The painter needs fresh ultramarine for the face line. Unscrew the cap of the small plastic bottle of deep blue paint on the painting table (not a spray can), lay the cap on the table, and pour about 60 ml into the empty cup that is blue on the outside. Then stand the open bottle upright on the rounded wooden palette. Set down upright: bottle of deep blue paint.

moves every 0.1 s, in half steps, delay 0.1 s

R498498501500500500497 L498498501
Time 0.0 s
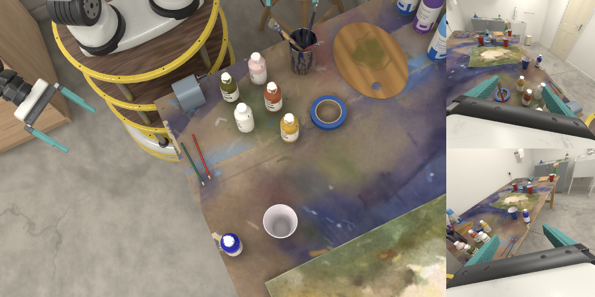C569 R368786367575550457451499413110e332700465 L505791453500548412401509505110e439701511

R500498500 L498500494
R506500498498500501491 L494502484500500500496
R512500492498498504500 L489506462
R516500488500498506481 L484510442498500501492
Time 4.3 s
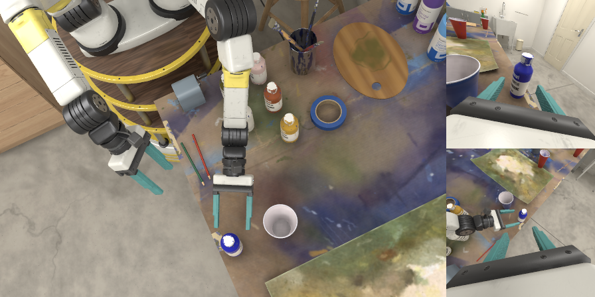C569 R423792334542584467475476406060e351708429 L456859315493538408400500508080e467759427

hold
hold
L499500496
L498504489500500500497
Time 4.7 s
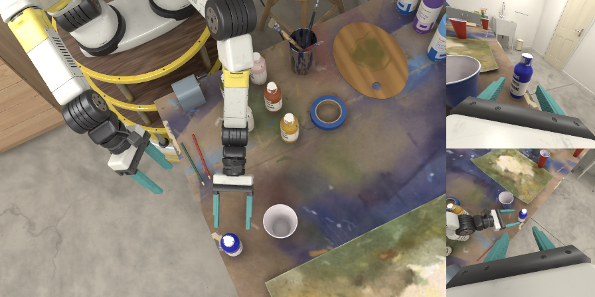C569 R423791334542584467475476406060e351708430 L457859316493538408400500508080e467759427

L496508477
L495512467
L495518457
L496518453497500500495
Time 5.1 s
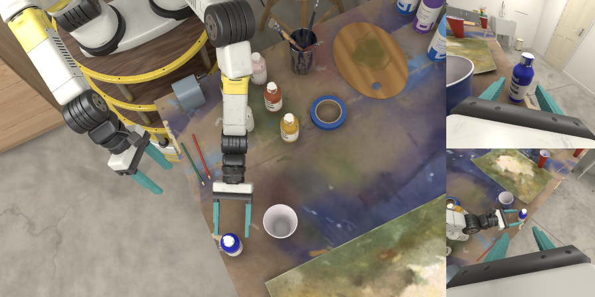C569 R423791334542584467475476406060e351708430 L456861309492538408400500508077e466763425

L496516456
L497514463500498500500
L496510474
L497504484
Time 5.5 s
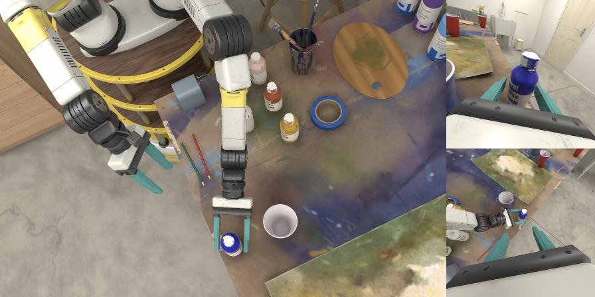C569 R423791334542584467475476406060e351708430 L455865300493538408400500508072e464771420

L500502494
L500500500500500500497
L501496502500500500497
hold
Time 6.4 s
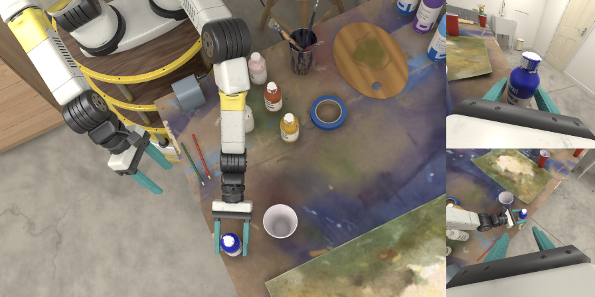C569 R423791334542584467475476406060e351708430 L455866298493538408400500508068e463773419

hold
L500498503500500500495
hold
L498498501500500500495
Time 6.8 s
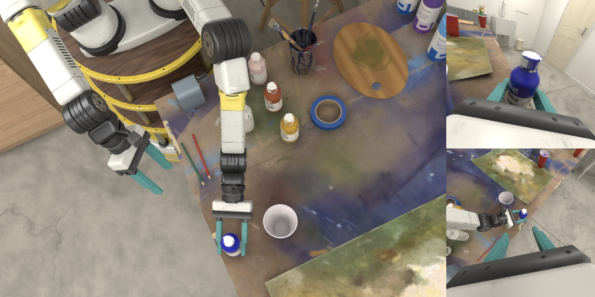C569 R423791334542584467475476406060e351708430 L455866298493538408400500508058e462773419

hold
L498498501500500500495
hold
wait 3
R508502501500500503500 L500492503
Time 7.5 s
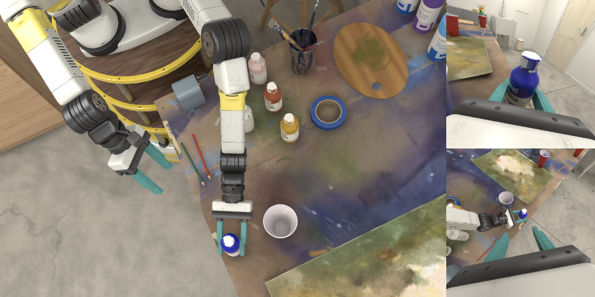C569 R423791334542584467475476406060e351708430 L455866298493538408400500508053e462773419

R519506497501498507500 L498482504
R536512493504498510500 L500464503496502498500
R548516488503498513500 L500450506495506497500
R562518483503496519500 L500432513492508494500
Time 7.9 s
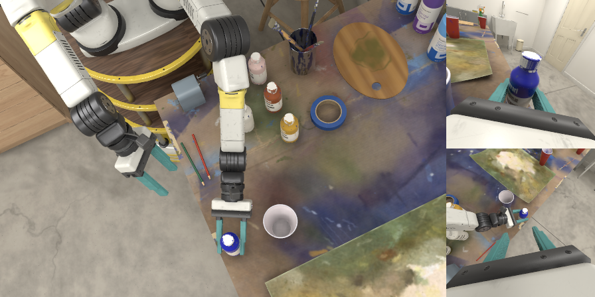C569 R427793333539587469477476406060e355710427 L455862298493537407400501508053e462771420

R570518480503496521500 L501422520488512489500
R573518477503494521500 L505420527485516486500
R568518475504492520500 L505422533484518485500e534466537
R561522479504492517500 L503428534483518486500e533472535
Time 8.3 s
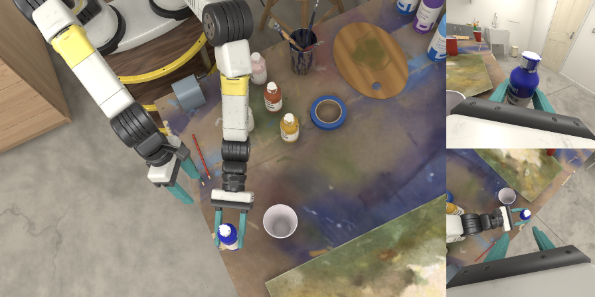C569 R441797328527593473485476404060e372719417 L456847302487530406402509516053e466760426

R550528481502494514500 L503438531483518486500
R532530485501496510500 L502454524488514489500
R519528489 L500470518492508494500
R508522493 L498484510495504497500
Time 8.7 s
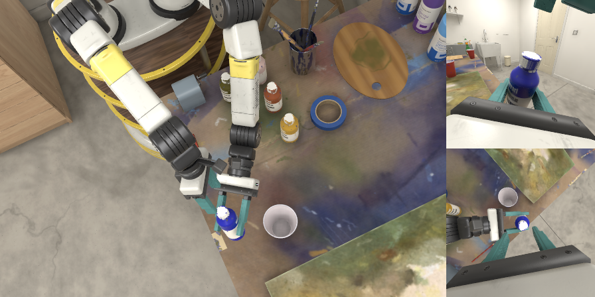C569 R453803323517596477492478403060e386732409 L457834308479522405406521526053e471754433

R503516497500500500500
hold
L498498501
hold
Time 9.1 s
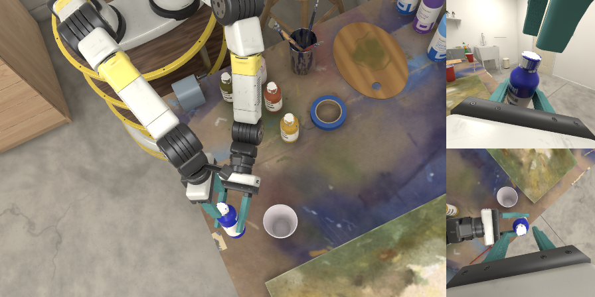C569 R454807322516596477492478403060e388735407 L457833309477520405407523527053e471753434

hold
hold
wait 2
R496498501 L496496501
hold
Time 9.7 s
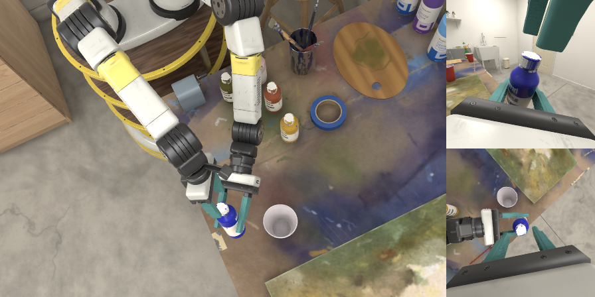C569 R454807322516596477492478403060e388735407 L457833309477520405406523527053e471753434

hold
L498498501
hold
R498502501500500500496
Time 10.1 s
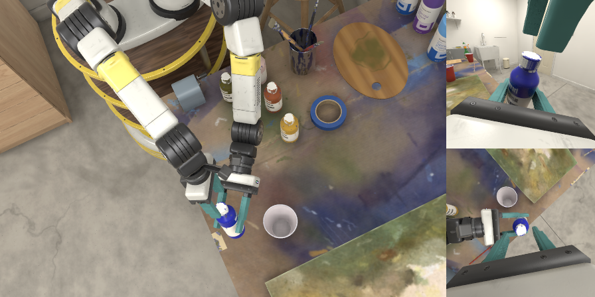C569 R454807322516596477492478403060e388735407 L456833309477520405407523527053e471753434

R500510500
R502520499500500500486
R503530495
R503532495499500498482
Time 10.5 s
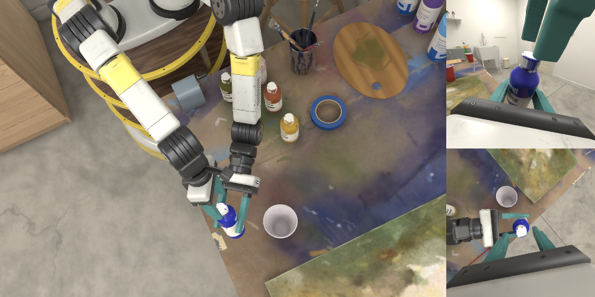C569 R455810321516596477492478403060e389736407 L456833309477520405406523527053e471753434

R503524495
R500514497
hold
hold
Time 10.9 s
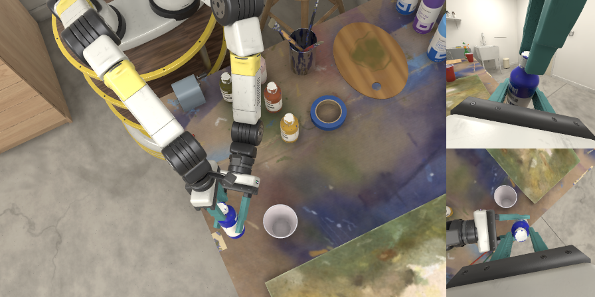C569 R455815320517596476492477403042e390738405 L456833309477520405406523527053e471753434

R498498504500500500460
R498498504500500500460
R498498504500500500490
R497498503500500500490
R497498503500498500490
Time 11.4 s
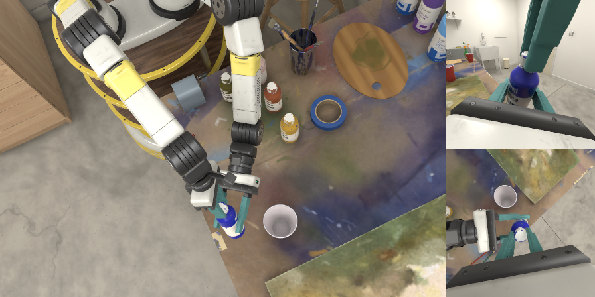C569 R455815320517596476492477403029e390738405 L456833309477520405407523527053e471753434

R497498503498488504500
R497498503495476507500
R498498504494460511500
R497498503491444513500e490514482
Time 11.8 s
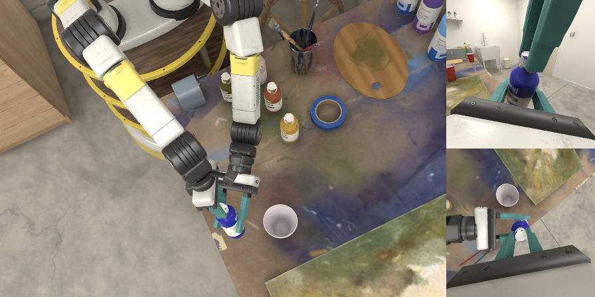C569 R455815320517596476504475403029e389738405 L457832309478519404406523526053e471753433

R497498503489426518500
R497498503486414520500
R498498504483406523500
R498496504484404524500
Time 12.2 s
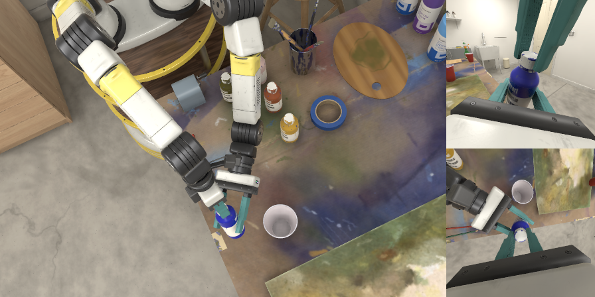C569 R455815320517596477559471424029e386739403 L456833309477520405406523527053e471753434

R498496501484402524500
R498498501484400524500
R497496503481400524500
R498496504483400523500
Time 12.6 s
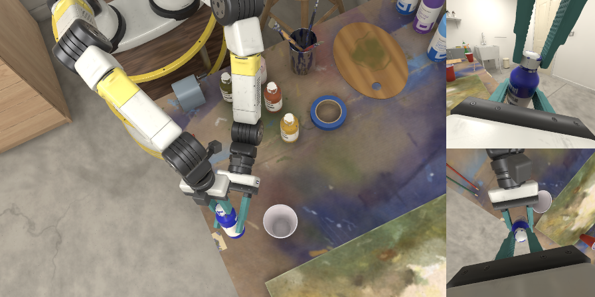C569 R455815320516596477597481489029e384740400 L456833309477520405406523527053e471753434

R498496504484400524500
R498498501484400524500
R500496503483400523500e489518481
R500496503483402523500
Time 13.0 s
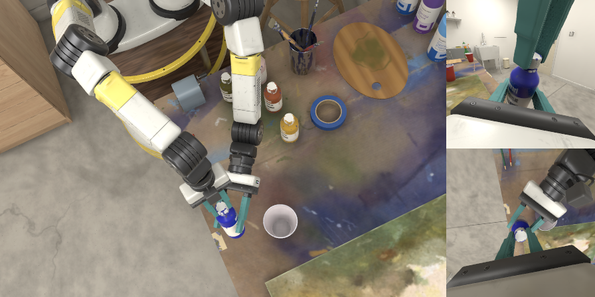C569 R455815320516596477580501560029e382742398 L456833309477520405406523527053e471753434

R498496504483402523500
R500496503483400523500
R500496503483400523500
R500496503483400523500
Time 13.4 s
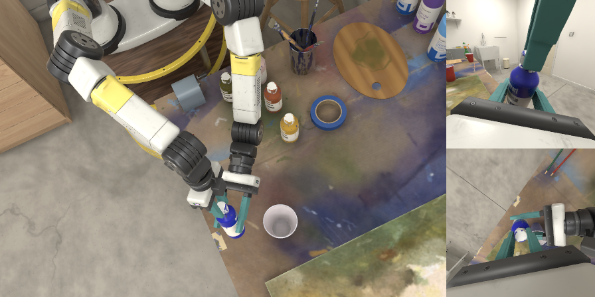C569 R455815320516596477517521596029e379743396 L456832309477520405406523527053e471753434

R498496504483400523500
R498496504483400523500
R500496503484400524500
R500498503484400524500e496522483
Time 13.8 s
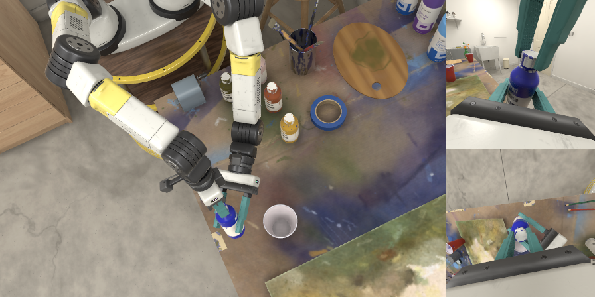C569 R455814320516596476451529583029e377745394 L456832309477520405406523527053e471753434

R500496503483400523500e491520484
R498496504483400523500
R498496504484400524500
R500498506484402524500
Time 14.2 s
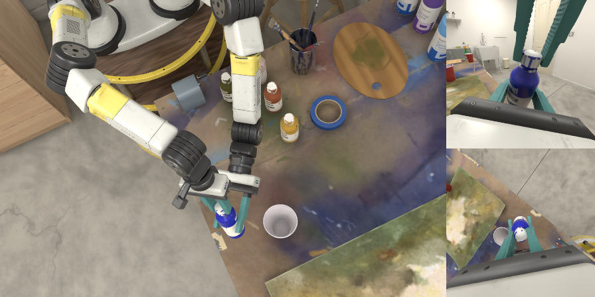C569 R455814320516596476403519513029e375747392 L456832309477520405406523527053e471753434

R498498504486414520500
R497498503489432515500
R497494503494462508500
R498490504
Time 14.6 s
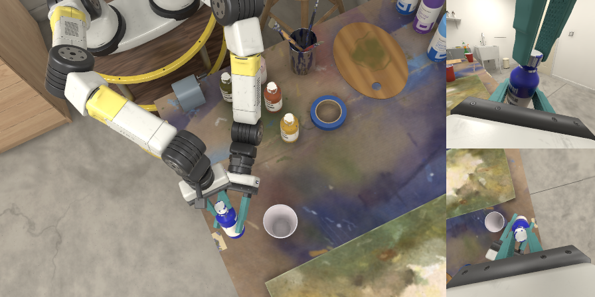C569 R455814320516596476409505460029e374749390 L456833309477520405407523527053e471753434

hold
hold
hold
R495486507
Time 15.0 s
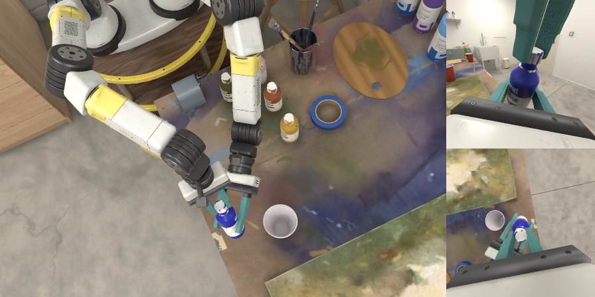C569 R455813320516596476411504455029e373748390 L456833309477520405407523527053e471753434

R492472509
R492460512
R491458513 L500496503
R491466513501500502500 L507496505503502497500
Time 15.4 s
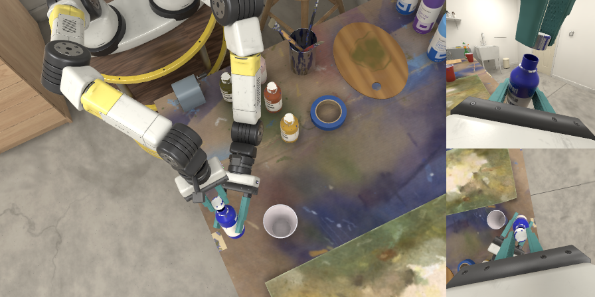C569 R454807322516596476411504455029e372746392 L456833309477520405407523527053e471753434

R488480513 L518494506506502495500
R480496520505498503500 L533488508511504491500
R471510528511498506500 L546484513515506490500
R469534535512500508500e487512488 L560480517519508486500
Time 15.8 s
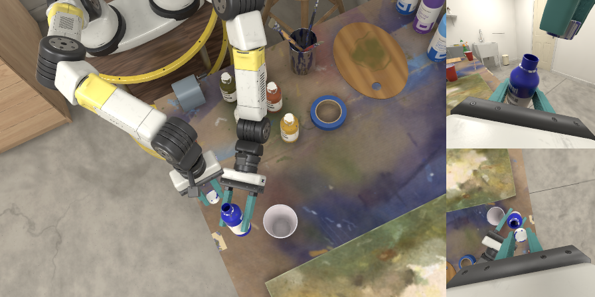C569 R451804325515597479411504454029e371743393 L462831310476527407408526531053e472751436

R473560539512500508500 L567478519523508483500
R483582536511498506500 L572478519523508483500
R493592532508498506500 L572480519523508483500
R499598530507500505500 L569482519524508482500
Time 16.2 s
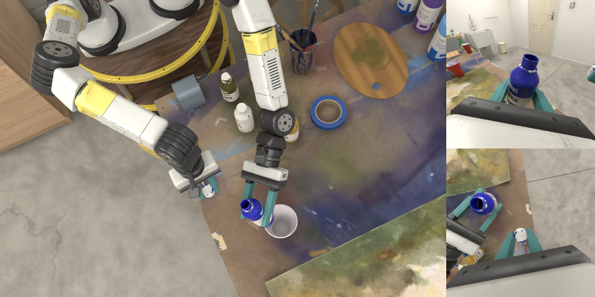C569 R446818333509599487411502454029e367744391 L477827314475544414414530541053e474745442

R502600530505500503500 L561486519524508482500
R502600527505500503500 L553492518524508482500
R505600527505500503500e516550478 L544500517525508483500
R504600526505500503500e517554477 L537508515525508483500
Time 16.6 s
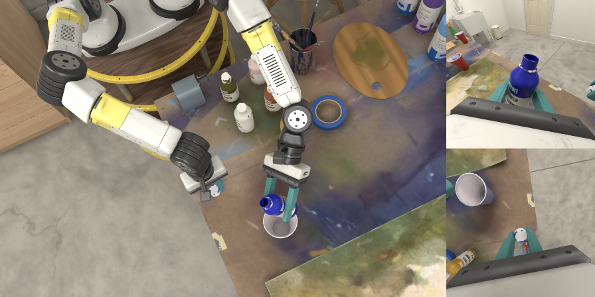C569 R447840338506599492411501454029e368751388 L490825318476562425421533552053e468743439

R501602520505500503500e521558479 L533512517524508482500
R500600516507500505500e526562481 L530512516523508483500
R499596511507498505500e528566484 L530512516523508483500
R500586506504498505500e525564486 L532512515524508482500
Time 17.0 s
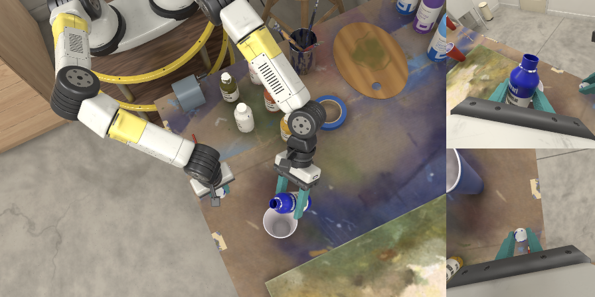C569 R448860342503600496411501454029e372762383 L497827320480576438428532561053e463746432

R498570504504500505500 L530510514523508483500
R497550503 L527508513521508485500
R498532501 L523508512518506487500
R498516501500500500500 L516504510513504491500
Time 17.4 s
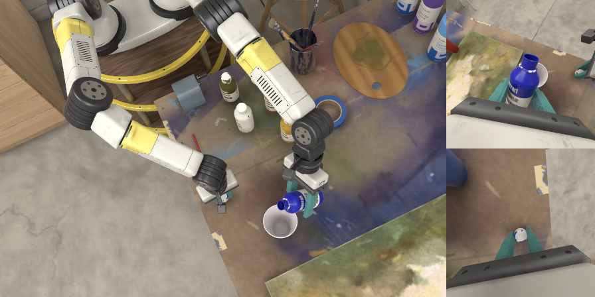C569 R448877343500600500411500454029e376773381 L505830323488588454436528572053e462755426

R498508501 L509502508508502493500
R498502501 L502500506503502497500
L498498504
hold
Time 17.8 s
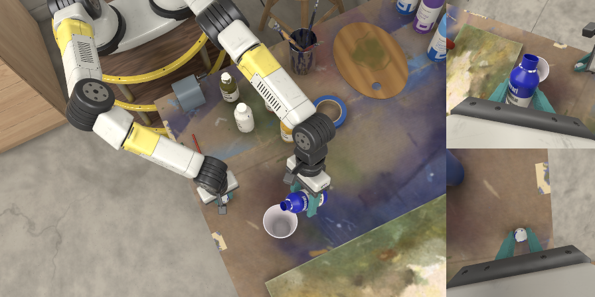C569 R448879343500600500411500454029e377774381 L507831324490591459438527574053e462760424

hold
hold
hold
hold
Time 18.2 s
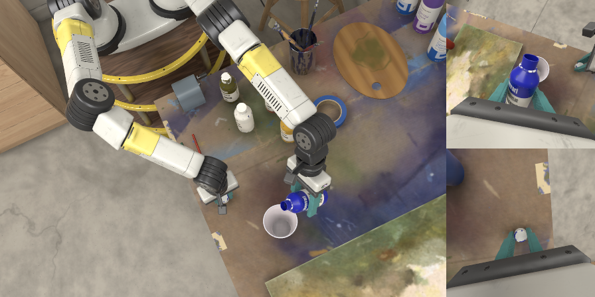C569 R448879343500600500411500454029e377774381 L507831324490591459439527574053e462760424

hold
R497500503500500500523 L500504503502500496500
L501514504503500492500
L501524504505500488500
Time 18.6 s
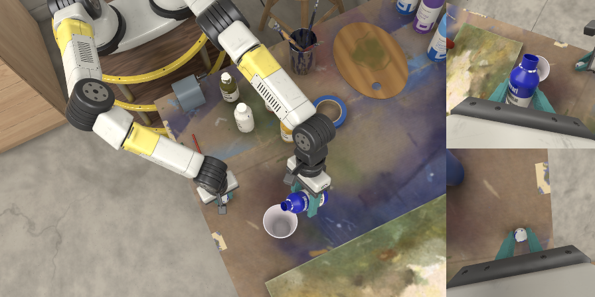C569 R448879343500600500411500453029e377774381 L507832324492591460439527575053e462760424

R498500501 L504532505505500485500
L504536505508500482500
R500496503 L504536505510498481500
R500484503 L505532506509498479500
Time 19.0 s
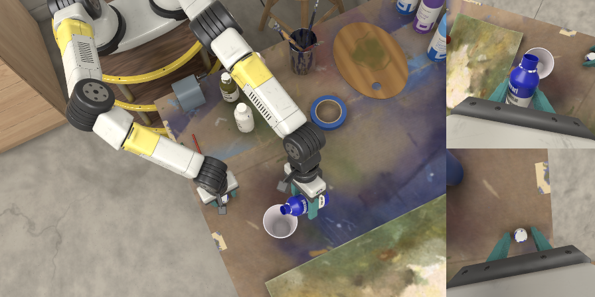C569 R448879343500600500411500454052e377775381 L508840324502594465442530576053e458761421

R498470501 L507526508510500478500
R496450495499500498500 L505518506510500478500
R494434487497502497500 L505514506512500477500
R487426469493506495500 L505510509513500475500
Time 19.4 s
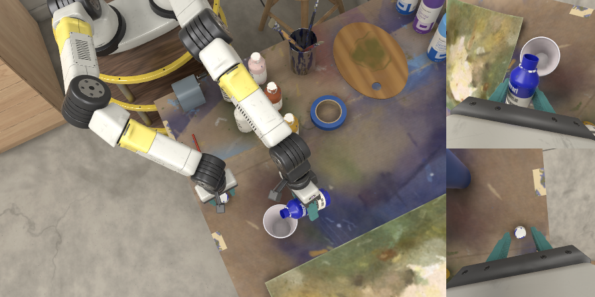C569 R447871342500600499411500454052e375771381 L510846325517594472447533578053e451763417

R479426452489508494500 L507506508513500475500
R472432431484510490500 L505502506512500477500
R468440417481512487500 L502500506509500479500
R463444411481514487500 L501496504507500483500
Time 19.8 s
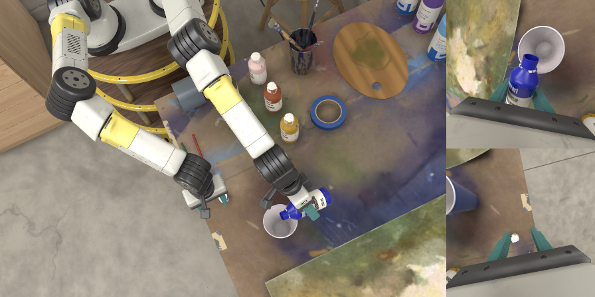C569 R443856329506599489409501460052e369762383 L511848326533592481453534581053e444767414

R464444409480516486500 L502494506508500485500
R468450417481514487500e470496496 L502492506507500486500
R471456430484512490500e478502496 L500492503505500488500
R480468449486508493500 L500496503503500492500
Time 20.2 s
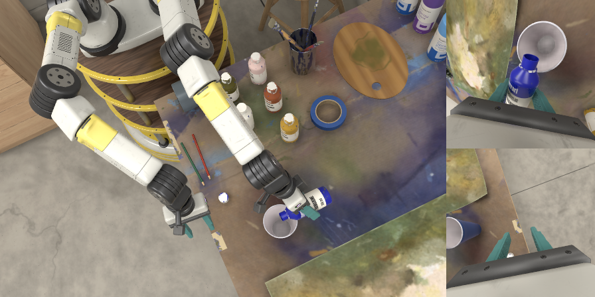C569 R435845310514596475405505469052e361758383 L512847326543589485457535583053e439769412

R487478466490506495500 L501498504502500496500
R493488485 L500496506500500497500
R497494497 L498496504500500497500
L500496503502500499500
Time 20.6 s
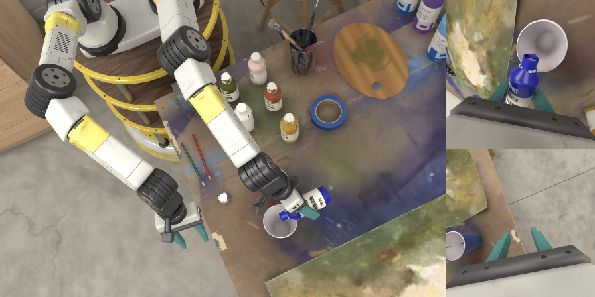C569 R433842304515594470404507472052e359757383 L512847326546588487458535584053e437770411

L500496503
hold
hold
hold
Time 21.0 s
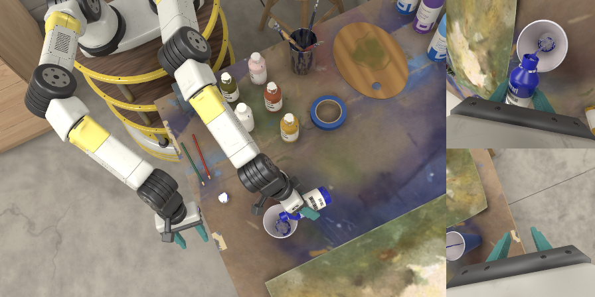C569 R433842304515594470404507472052e359757383 L512847326547588487458535584053e437771411

hold
L500498506
R503498503 L501498507
hold
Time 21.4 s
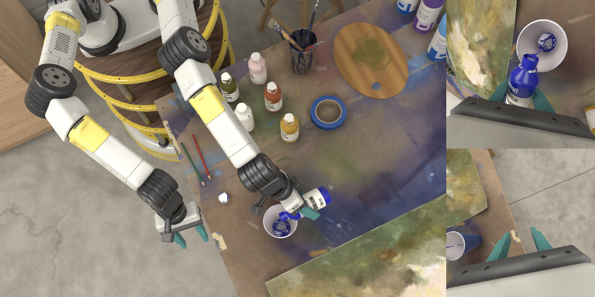C569 R433842304515594470404507472052e359757383 L512847326547588487458535584053e437771411

hold
hold
L500496503502500496500
L500494503503500492500
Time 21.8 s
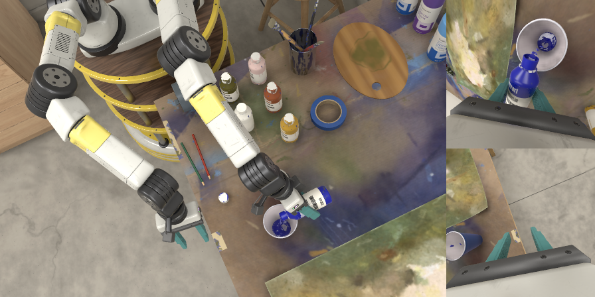C569 R433842304515594470404507472052e359757383 L512847327547587487458535584053e437770411

L498494504502500493500
L498496504502500496500
hold
L501498504
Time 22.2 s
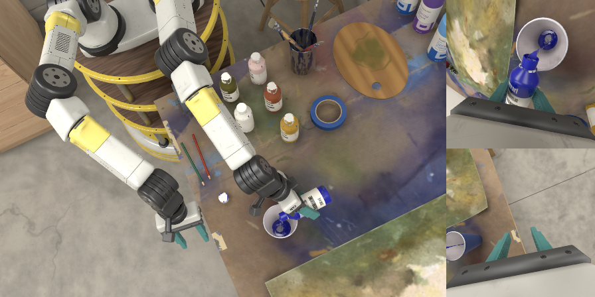C569 R433842304515594470404507472052e359757383 L512846326551586489460535585053e435771410

hold
hold
hold
L498496504500500497500
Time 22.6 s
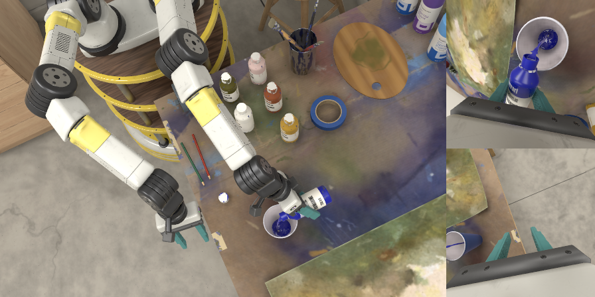C569 R433842304515594470404507472052e359757383 L513846327551586489460535585053e435772410

L498494504502500496500
hold
hold
L500498503
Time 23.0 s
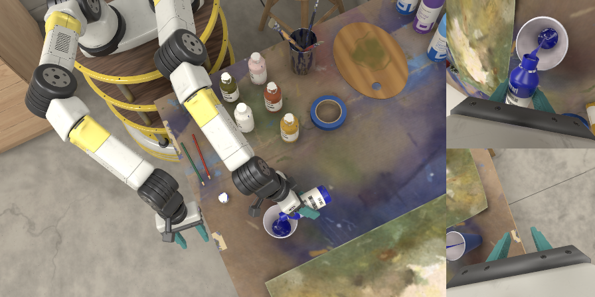C569 R433842304515594470404507472052e359757383 L512846327552585490460534585053e434772410

hold
hold
hold
hold
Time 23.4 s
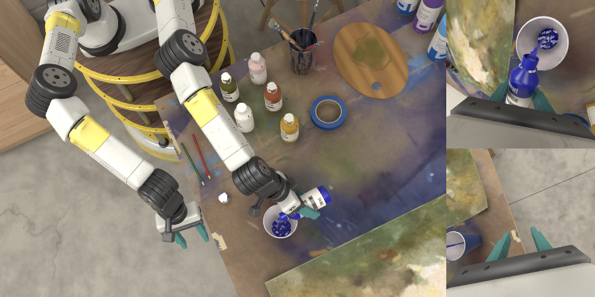C569 R433842304515594470404507472052e359757383 L513846327552585490460535585053e434772410

hold
hold
hold
hold
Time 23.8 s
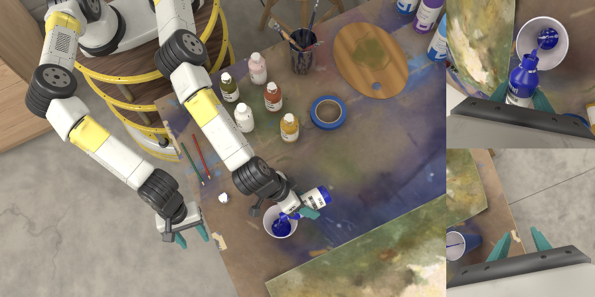C569 R433842304515594470404507472052e359757383 L513846327552585490460535585053e434772410

L500494503502500496500
L500492503502500493500
L498494504502500493500
L498496504502500496500
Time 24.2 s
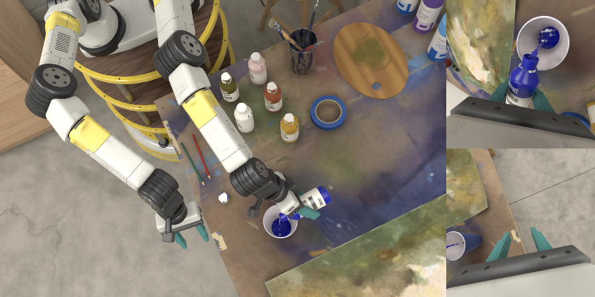C569 R433842304515594470404507472052e359757383 L513845326555583491461535585053e433773410

hold
hold
hold
L500498506
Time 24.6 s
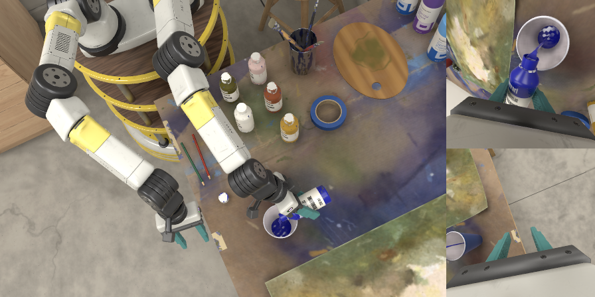C569 R433842304515594470404507472052e359757383 L513845326556583492462535586053e433773409

hold
hold
L500496503502500499500
hold
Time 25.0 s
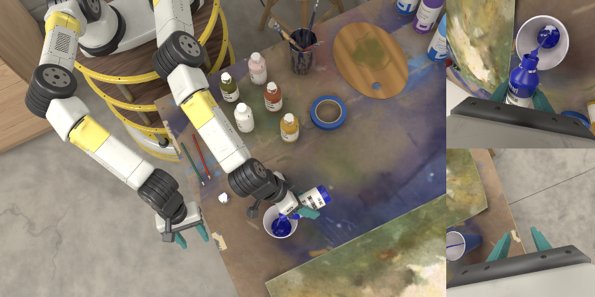C569 R433842304515594470404507472052e359757383 L513845327556583492462535586053e433773409

L498498504500500497500
hold
L498496504
hold
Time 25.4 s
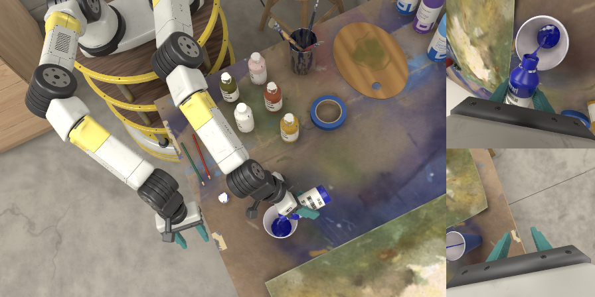C569 R433842304515594470404507472052e359757383 L512845327557582492462535586053e432773409

hold
L500500503500500503500
L500506503495500512500
L498512504490500522500
